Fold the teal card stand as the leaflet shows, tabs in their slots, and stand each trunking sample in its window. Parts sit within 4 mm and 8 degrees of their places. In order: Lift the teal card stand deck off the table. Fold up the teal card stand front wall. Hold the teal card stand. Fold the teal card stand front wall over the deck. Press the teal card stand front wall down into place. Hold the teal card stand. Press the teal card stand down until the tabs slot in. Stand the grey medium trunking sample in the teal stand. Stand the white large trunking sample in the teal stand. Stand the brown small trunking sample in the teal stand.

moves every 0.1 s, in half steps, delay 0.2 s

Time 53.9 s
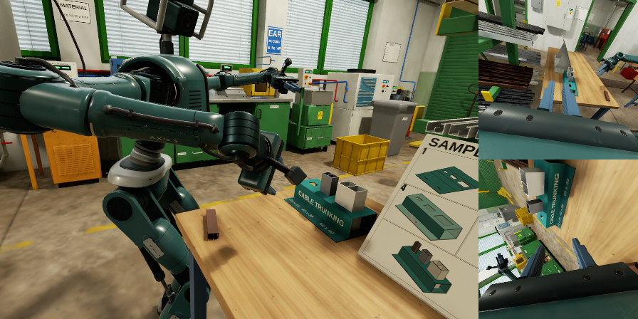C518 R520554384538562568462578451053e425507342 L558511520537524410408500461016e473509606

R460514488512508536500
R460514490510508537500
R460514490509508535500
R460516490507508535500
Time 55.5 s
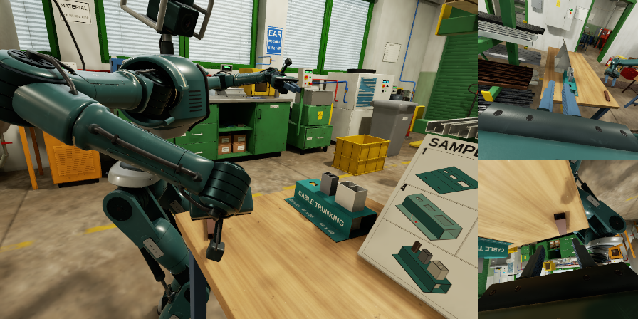C518 R489573376488564575401501483053e429505342 L559511520537524410408500461016e473509606

hold
R494522516
R485544531
R484550533
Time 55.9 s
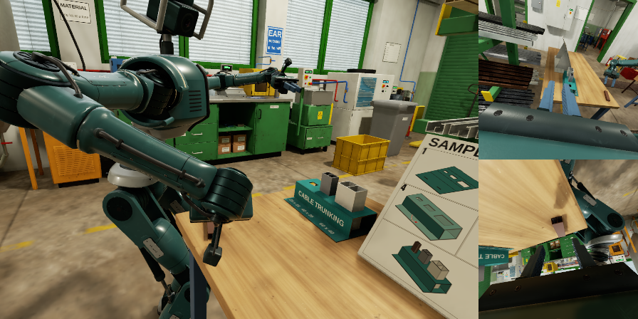C518 R489575377487564576401500484053e429505342 L558511520537524410408500461016e474509606

R491544529499500498500
R493540527
R496534522500500500460
R497522513500500500460
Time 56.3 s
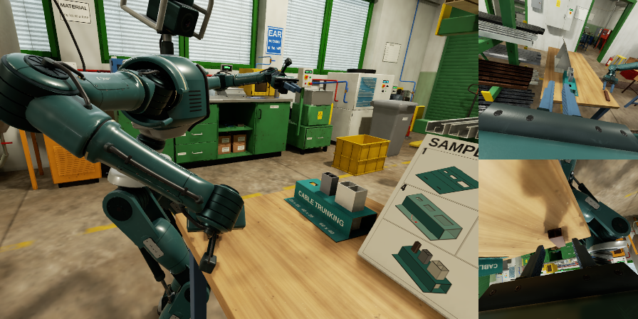C518 R486585384487564576401501483053e432507341 L558511520537524410408500461016e474509606

R500508506500500500460
R501502502500500500461
R500500500
hold
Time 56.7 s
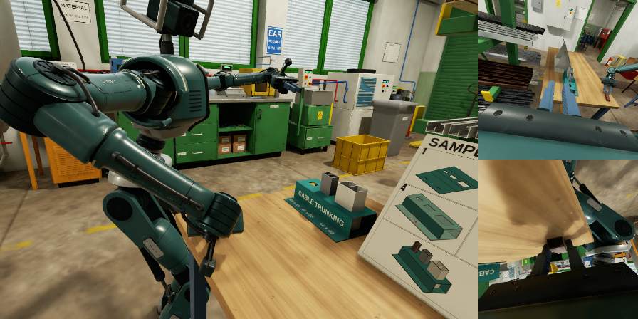C518 R486588386487564576401500483025e433508341 L558511520537524410408500461016e474509606

hold
R500470500499498496500
R500440500497496490500
R502430501495492481500
R504432501493486475500
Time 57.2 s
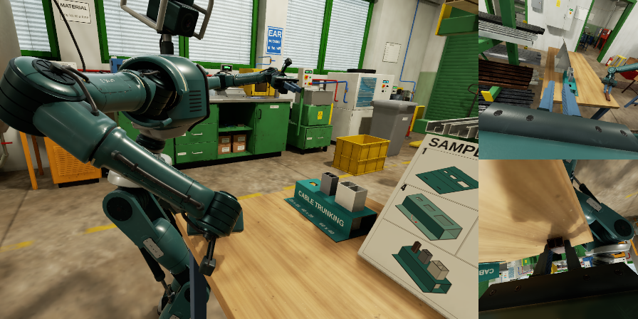C518 R486584386488565575402502482024e429505342 L559511520537524410408500461016e474509606

R509434502490484472500e459488511
R510436506490482470500e461498510
R515436508489482468500e472496510
R517438510490482470500e481498507
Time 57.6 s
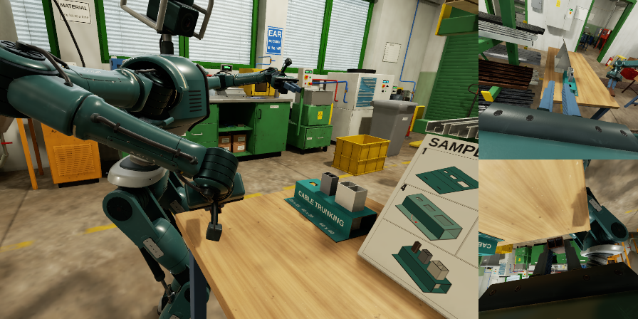C518 R488569387494572569406520472024e420502344 L559511520537524410408500461016e474509606

R521440515490480472500e490502503
R526440518488480470500e502510499
R528444521488480472500
R533448522486480473500
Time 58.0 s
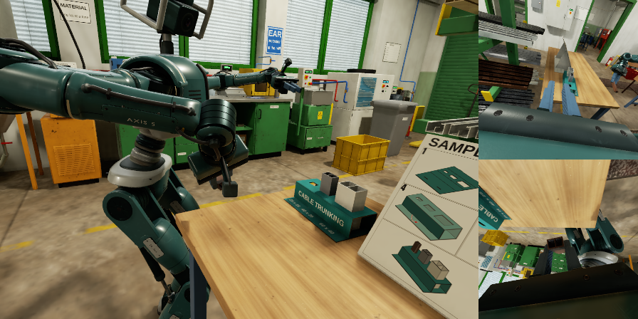C518 R492555389501578562418537456024e418503345 L558511520537524410408500461016e473509606

R538454525486478473500
R541458530485478473500
R544462534485478475500
R546466533485478475500
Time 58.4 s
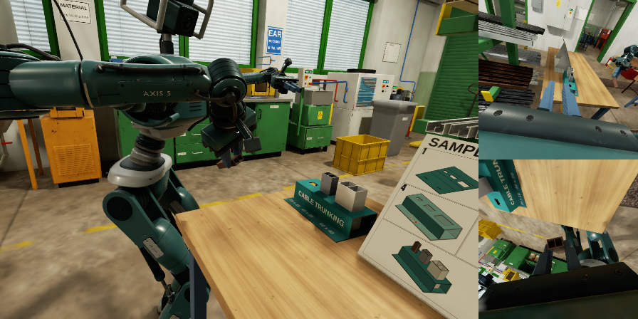C518 R500544394509583554436547439024e425505342 L558511520537524410408500461016e473509606

R549472535483478476500
R551476536483478476500
R552480538482476478500
R554484537482476478500
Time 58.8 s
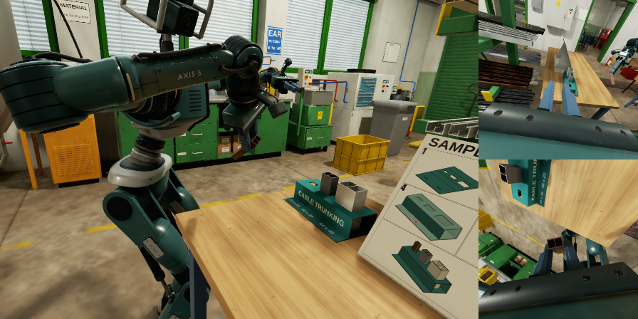C518 R511536402517588545457548424024e442508340 L558511520537524410408500461016e473509606

R554486539482478478500
R554488539480476479500
R554492539478476481500
R556494539478476481500
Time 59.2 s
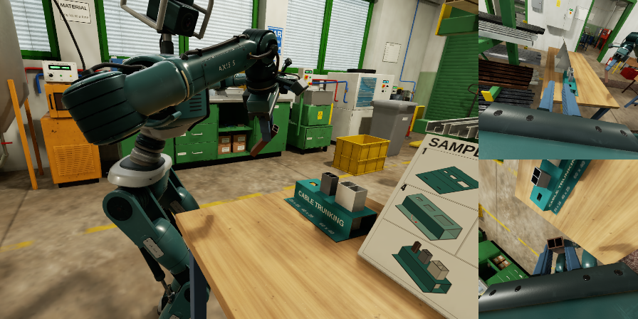C518 R523533411524590536479541411024e463511343 L558511520537524410408500461016e473509606

R556496539478476481500e579494531
R556496539479476483500e574492536
R554498537477476483500e569494540
R556502539477476483500e565494543
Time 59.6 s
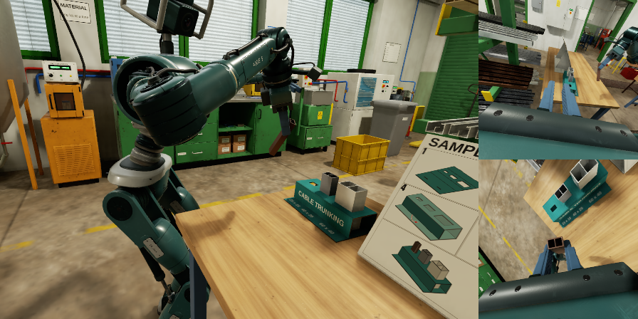C518 R535532419530592526501526404024e481510350 L559510520537524410408500461016e473508606

R556506539476476486500e561494544
R555510537476476486500e556490547
R553518536476476486500
R552526532476474488500
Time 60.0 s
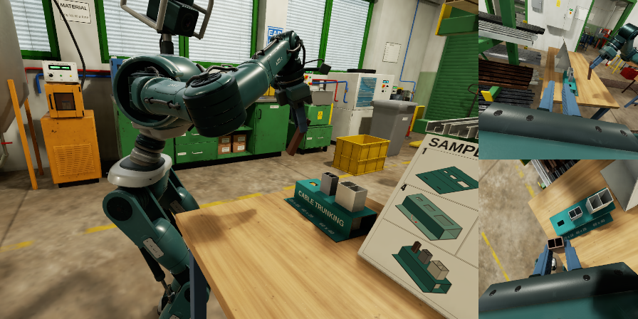C518 R548532428536592515521507403024e495508360 L559510520537524410408500461016e473509606

R546538525474474488500
R536544519475478490500
R522528511486488493500
R507510502
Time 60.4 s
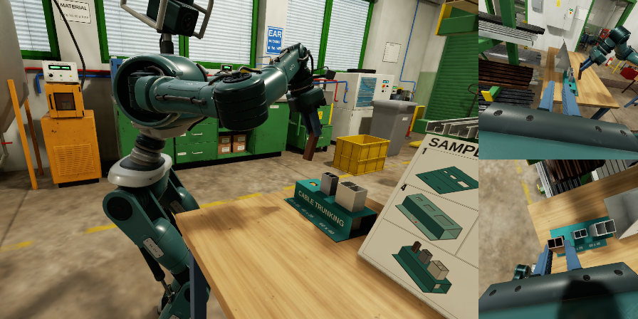C518 R559539434542591504539486409024e503509368 L559511520537524410408500461016e473509606

R499500498500498500500
hold
hold
R505528505
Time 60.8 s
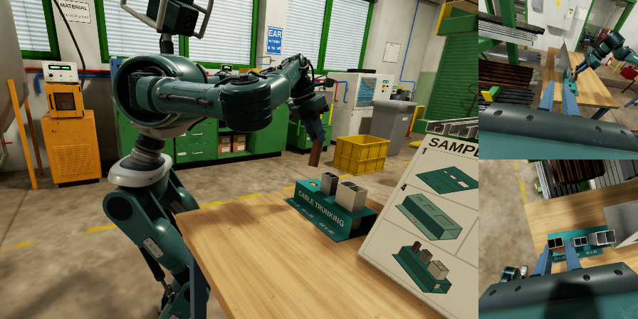C518 R560542435544590502543481412024e503510369 L558511520537524410408500461016e473509606

R510554508
R512558507
R512546507
R510532508
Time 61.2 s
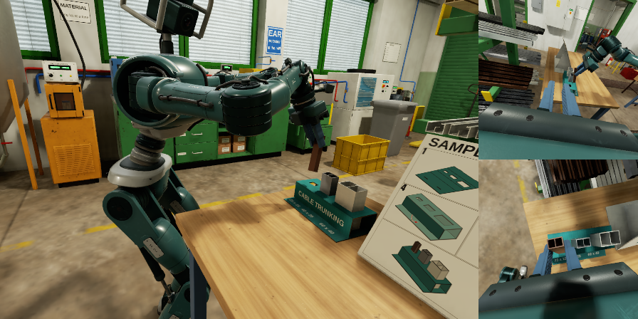C518 R562549436543590502543481412024e504514370 L559511520537524410408500461016e473509606

R505520505
R500510500505502495500
R496506493514502490500
R492504486522502488500
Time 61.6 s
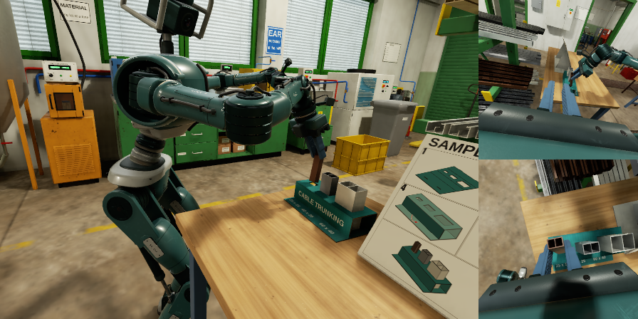C518 R564555437544590502543481412024e504517370 L559511520537524410408500461016e473509606

R489504482527502485500
R487506481530502482500e437518444
R489506482528502482500e439514450
R493504489516502490500
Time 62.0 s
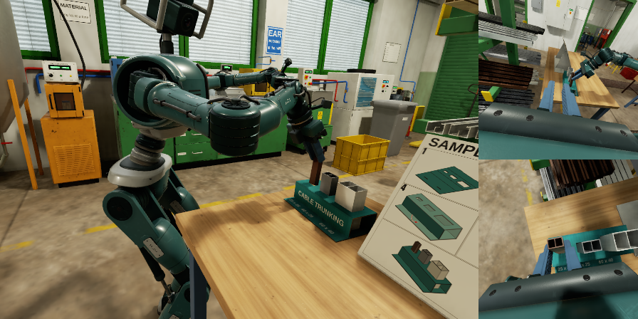C518 R562557434554583516540492409024e493521359 L558511520537524410408500461016e473509606

R497502497505500497500
hold
hold
R500526500
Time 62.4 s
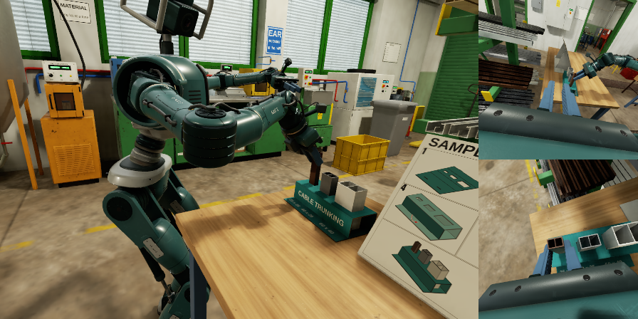C518 R560557432559577524539499408024e488522355 L558511520537524410408500461016e473509606

R499550498
R499554498
R499544498500502500513
R500526500
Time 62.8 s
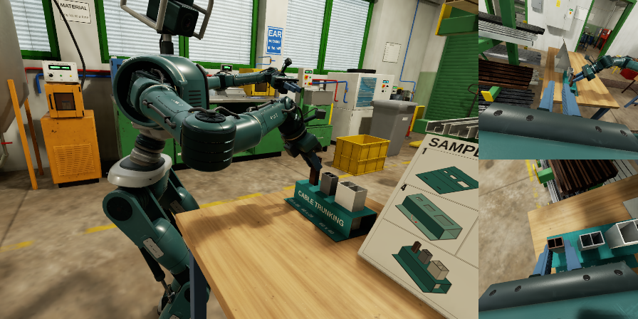C518 R560564431559577524539499408024e487526355 L559511520537524410408500461016e474509606

R500510500
hold
hold
hold
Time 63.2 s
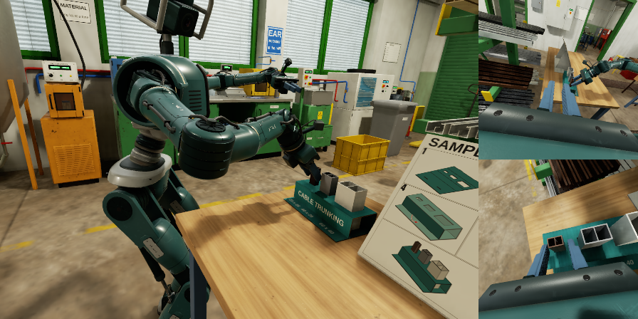C518 R560569431560577524538499408037e487527356 L558511520537524410408500461016e474509606

hold
R475464490
R451428480
R449410479
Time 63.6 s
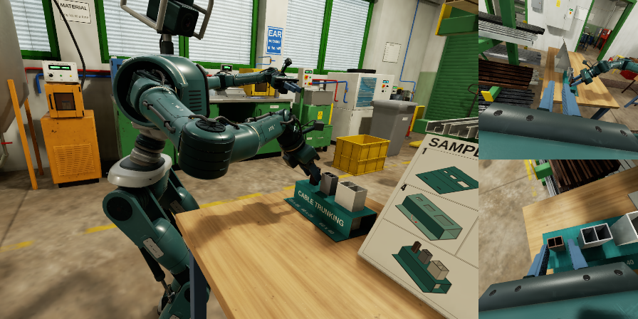C518 R559568431559577524538499408037e485526354 L559511520537524410408500461016e473509606

R456408483e476454480
R458408482e473452478
R460416482498498501500
R474448488
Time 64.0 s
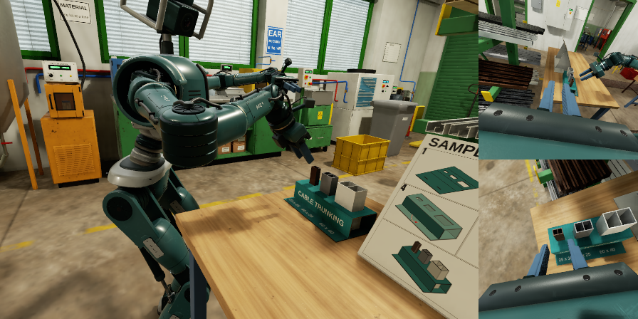C518 R549548427560577524538499408037e479516349 L559511520537523410408500461016e473509606

R491482496
hold
hold
hold
